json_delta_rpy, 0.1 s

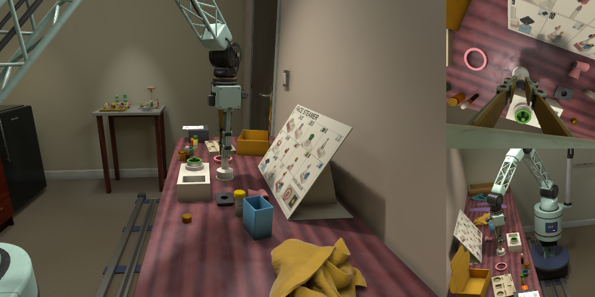R 611 -529 109, 0 0 -100, -98 -17 0, 24. Base. Camera -388 -441 423, 95 -8 -29, -8 -100 0

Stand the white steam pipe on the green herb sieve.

{"arm": {"position": {"x": 0.0, "y": 0.0, "z": 10.9}, "rotation": {"roll": 0.0, "pitch": 0.0, "yaw": 0.5}, "grip": 0.00}}
